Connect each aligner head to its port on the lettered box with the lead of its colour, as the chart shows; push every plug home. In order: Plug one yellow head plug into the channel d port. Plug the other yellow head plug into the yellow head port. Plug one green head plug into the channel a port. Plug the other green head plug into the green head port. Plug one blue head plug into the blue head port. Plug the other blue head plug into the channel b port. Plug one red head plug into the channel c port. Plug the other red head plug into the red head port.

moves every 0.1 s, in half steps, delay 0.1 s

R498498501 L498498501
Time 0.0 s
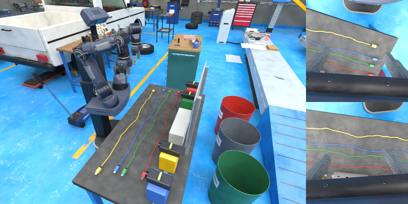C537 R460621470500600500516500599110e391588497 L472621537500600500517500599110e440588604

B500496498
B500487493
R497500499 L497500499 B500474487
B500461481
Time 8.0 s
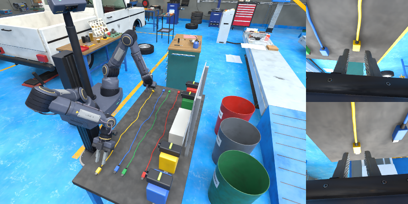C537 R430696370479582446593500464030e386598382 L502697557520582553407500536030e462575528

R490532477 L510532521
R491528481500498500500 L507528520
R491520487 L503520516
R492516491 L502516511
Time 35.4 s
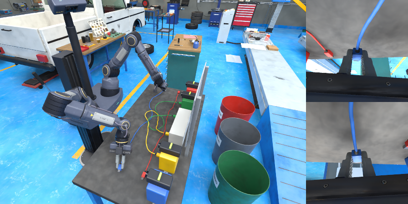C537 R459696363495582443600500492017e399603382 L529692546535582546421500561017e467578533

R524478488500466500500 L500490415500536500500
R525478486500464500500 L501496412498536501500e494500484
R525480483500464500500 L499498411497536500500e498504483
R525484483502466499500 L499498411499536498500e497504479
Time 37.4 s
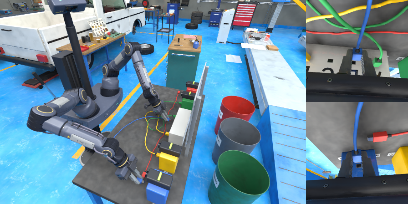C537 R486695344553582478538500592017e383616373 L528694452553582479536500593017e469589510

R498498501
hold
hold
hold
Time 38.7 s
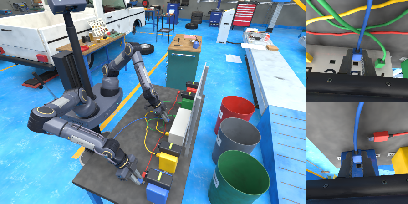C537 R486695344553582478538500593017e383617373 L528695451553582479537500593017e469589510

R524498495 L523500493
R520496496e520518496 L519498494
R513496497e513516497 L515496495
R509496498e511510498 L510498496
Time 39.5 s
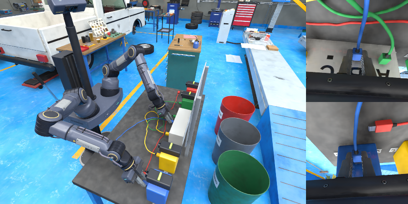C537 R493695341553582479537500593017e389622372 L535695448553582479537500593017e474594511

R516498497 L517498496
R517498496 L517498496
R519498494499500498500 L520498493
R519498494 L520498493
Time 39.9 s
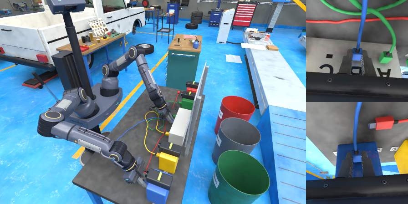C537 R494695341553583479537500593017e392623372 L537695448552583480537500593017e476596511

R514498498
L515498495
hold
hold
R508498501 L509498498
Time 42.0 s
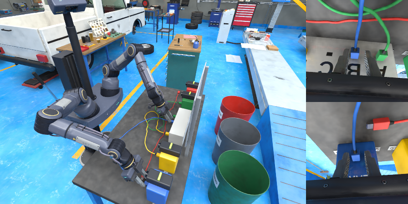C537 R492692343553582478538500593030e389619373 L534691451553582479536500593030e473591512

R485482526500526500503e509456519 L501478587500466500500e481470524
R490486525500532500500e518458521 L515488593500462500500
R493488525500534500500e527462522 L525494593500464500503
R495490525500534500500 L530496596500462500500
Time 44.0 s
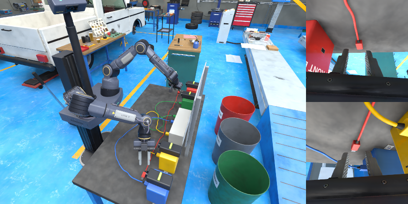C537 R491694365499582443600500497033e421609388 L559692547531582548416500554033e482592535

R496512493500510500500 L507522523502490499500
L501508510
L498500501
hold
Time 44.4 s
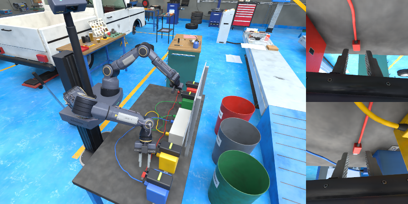C537 R490696364495582443600500491033e424612389 L561696552527582551412500548033e486597536

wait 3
L499498498
hold
hold
L497498500
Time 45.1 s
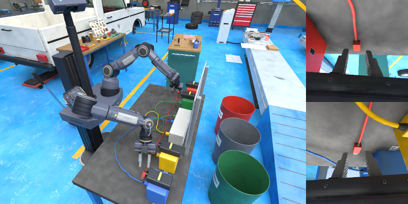C537 R490696364495582443600500491033e424612388 L561696551527582550412500548033e486597536

hold
R499502498 L500500503
R497514487500498500500 L504514510
R496528477 L509530519
R495532476500498500500e501528489 L510532521
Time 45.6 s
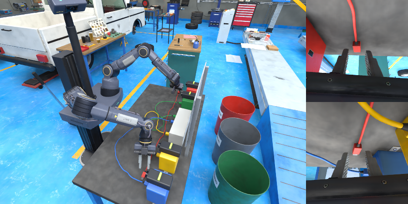C537 R490698362495582443600500492033e424613388 L561698552527582550412500548033e486598536

R496530480e501528489 L509528519
R497520484 L505520515
R498516489 L503516513
R498508494 L501508507
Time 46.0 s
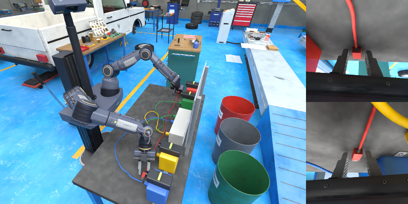C537 R490705357495582443600500492033e424618386 L564705556527582550412500548033e490604537

R499502498
hold
R498498501500500500467 L498500501500500500467
hold
hold
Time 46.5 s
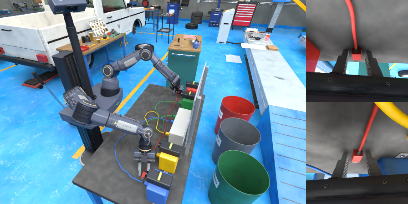C537 R490705357495582443600500492033e424618386 L564705557527582551412500548033e490604537

L497498500
hold
hold
hold
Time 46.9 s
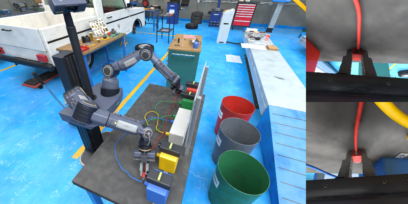C537 R490705357495582443600500492017e424618386 L564705557527582551412500548017e490604537

hold
R497484515499496498500 L492486499500506500500
R498468531499490498500 L486476496500512500500
R500456545500482500500 L486476496499522498500
R502456551501474502500 L492482497500530500500
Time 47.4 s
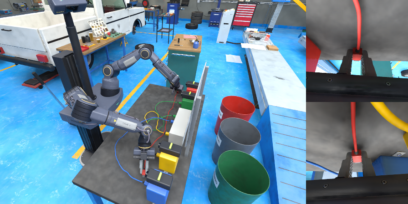C537 R490702360498582442600500496017e423615386 L562703556530582549414500552017e488601537

R506458559500470500500 L493484495500534500500
R511462565500470500500e488472508 L493484495500534500500
R516468568500470500500e494480508 L493486495500534500500
R519476571500468500500e502484511 L492486494500536500500
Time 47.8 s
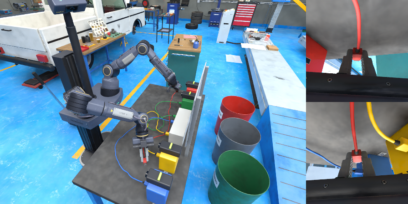C537 R491693373510582443598500518017e419606388 L561699555541582540430500571017e484594540

R523482573500468500500e508488512 L492486494498536501500
R527490571500468500500 L492484494498534501500
R529496573500468500500 L492484494499536498500
R530498574500468500500 L491486492499536498500e484484530
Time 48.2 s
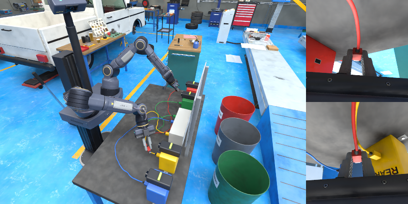C537 R498689391525582448590500544017e421603392 L559696553551582526455500589017e479587546

R530498572500468500500 L491486492500534500500e486488536
R532500573503468500500 L493488492500534500500e489490539
R530500574502468499500 L501492489500536500500
R530500574500468500500 L507500486500536500500
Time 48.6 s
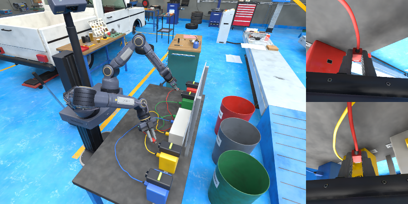C537 R504689404535582455579500562017e425603394 L558694552556582513476500597017e476585551

R532500573500468500500e527514513 L512502487500536500500
R535502571500468500500e528520510 L512502487500536500500
R536508569502468499500 L512500487499536498500
R536512566502470499500 L511500485499534498500
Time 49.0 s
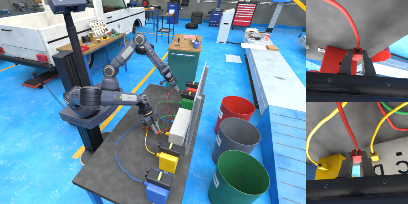C537 R512690423546582466559500581017e432607398 L561694548557582496507500600017e477589569

R537514561500470500500 L509500487500534500500
R536514551500474500500 L509500487500534500500
R528514539502480499500 L511498488499526498500
R521512527502486499500 L508500488500518500500
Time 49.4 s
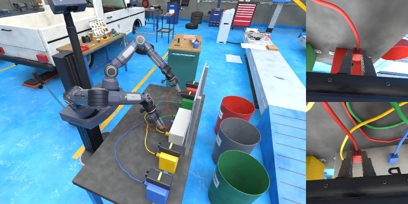C537 R519693434551582475543500590017e437610401 L564695546555582483529500596017e477596581

R509506511 L503498492500510500500
hold
R497498500
hold
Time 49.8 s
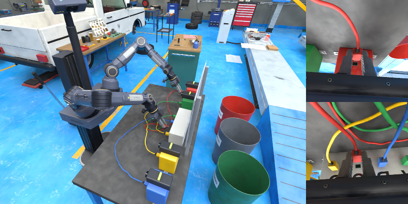C537 R523695438553582479537500593017e439612402 L565695544553582478537501593017e477601586

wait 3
R496498498
L497496497
hold
L497498500
hold
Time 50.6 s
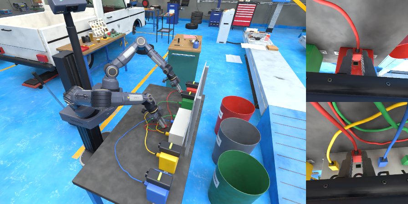C537 R522695437553582479537500593017e439612402 L565695544553582478537501593017e477600586

hold
hold
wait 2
R510498494499500498500 L510498494502500499500
R522498489e508516501 L521498487
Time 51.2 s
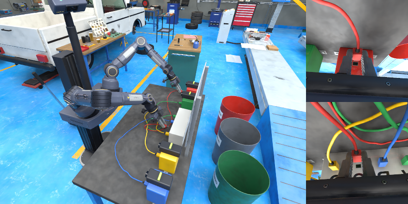C537 R523695437553582479537500593017e439612402 L566695544553582479537501593017e477601586

R523498490 L521498487
R519498491 L518498490
R513496494 L513496494
R510498494 L510498494
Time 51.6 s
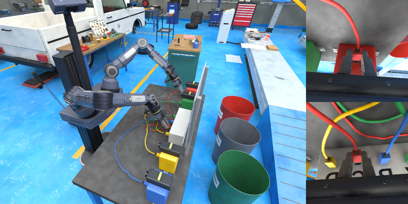C537 R528695435553582479537500593017e441615403 L571695542553582479537500593017e480604584

R509498495 L509496495
R509498495 L509498495
R509498495 L510498494
R513498494 L513498491
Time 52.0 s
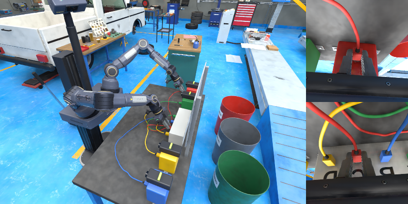C537 R530695435553582479537500593017e441615403 L573695541553582479537500593017e481605583

R516498491 L516498491
R516498491 L516498491
R519498491 L518498490
R519498491 L519498489
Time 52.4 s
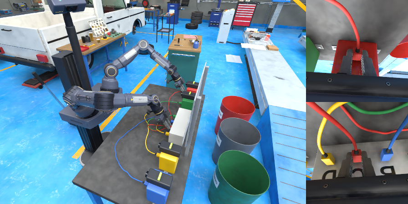C537 R532695434552583479537500593017e443616404 L575695540552583480536500593017e483607582

hold
R513498494
hold
L513498491
R510498494 L512498492
R507498496 L508498493
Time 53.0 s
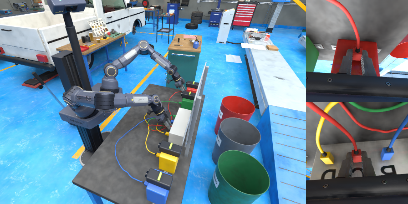C537 R532695434552583479537500593017e443617404 L575695540552583480537500593017e483607582

R502498499 L500498497
R497498500 L496498498
R494498500 L493498498
R494498500
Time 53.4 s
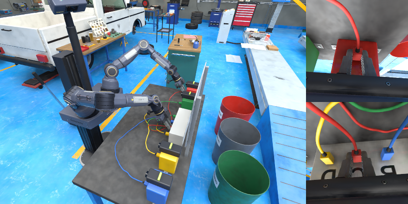C537 R532695434553582479537500593017e442616404 L575695540553582479537500593017e483606582

hold
hold
R494498500500500500513 L494498500500500500513
hold
hold
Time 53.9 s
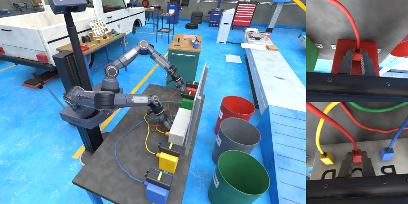C537 R532695434554582479537500593017e442615404 L575695540554582479537500593017e482606582

hold
hold
R497498500
hold
hold
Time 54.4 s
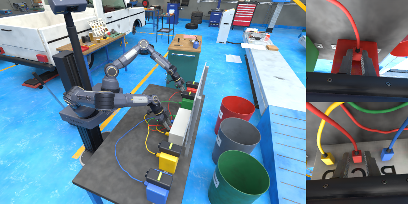C537 R532695434553582479537500593030e442615404 L575695540554582479537500593017e482606582

hold
L497496500
R490488504 L493490501
R474468507 L483478504
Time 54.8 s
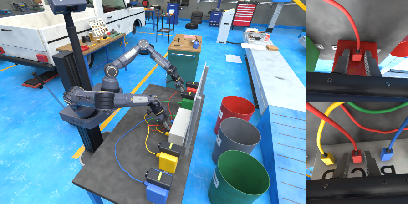C537 R531695434553582479537500593030e442615404 L574695540553582479537500593030e482606582

R453448509e471462488 L471464509
R433438511e457452484 L462454514
R417442508e446444483 L452452518
R405454500e437446483 L443454520
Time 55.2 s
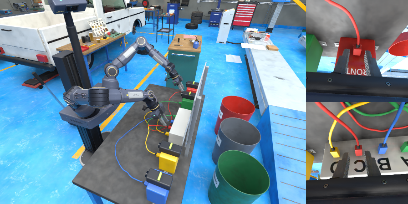C537 R522685436554582479537500593030e435607401 L569688543554582479536500593030e477599584

R398468496e433450481 L439458524
R394482491e430454481 L436466524
R393490487e427456486 L433474524
R393494487e424458492 L432480525
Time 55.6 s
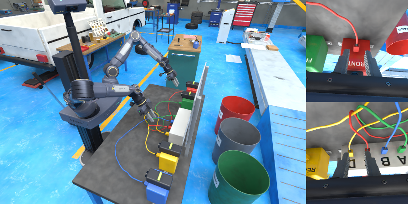C537 R501678435554582479537500593030e420595397 L556679548554582479536500593030e465589588

R395494488e421458497 L433486526
R397492488e419456504 L440490523
R411494489 L450492519
R435496493 L466494513
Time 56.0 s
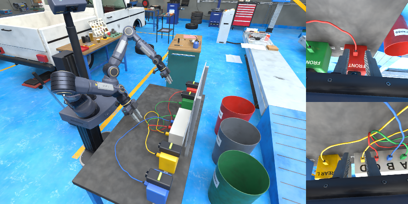C537 R478676433554581479537500593030e403585397 L542676553554582479536500593030e452581590

R461498494 L480498507
R483500499 L491498502
L496498501
hold
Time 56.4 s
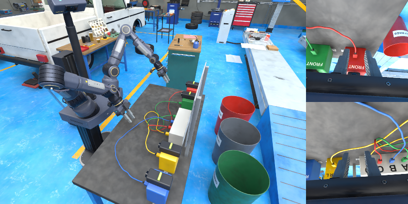C537 R469676432554582479537500593030e394581399 L537676555554582479537500593030e448579590

hold
hold
hold
L498498501
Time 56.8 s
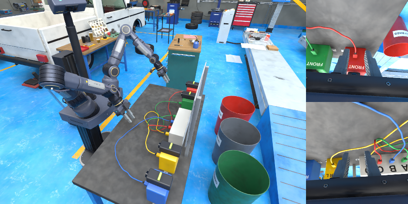C537 R469676432553582479537500593030e394581399 L537676555553582479537500593030e448579590

hold
hold
hold
hold
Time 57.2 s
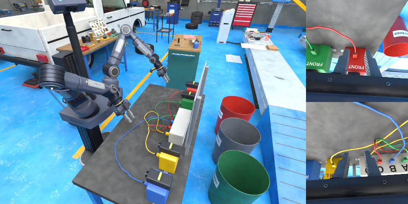C537 R469676432553582479537500593030e394581399 L537676555553582479537500593030e448579590

done
